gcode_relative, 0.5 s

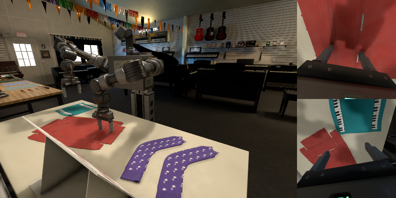R 420 -280 982, 0 0 -100, -100 -5 0, 110. L 479 114 815, 0 0 -100, 6 -100 0, 80. Base. Camera 1000 745 1254, -82 -49 -30, -51 86 -2

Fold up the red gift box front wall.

T2 G91 G1 X-2.3 Y6.8 Z1.0 A0.0 B0.0 C0.0 S80.0
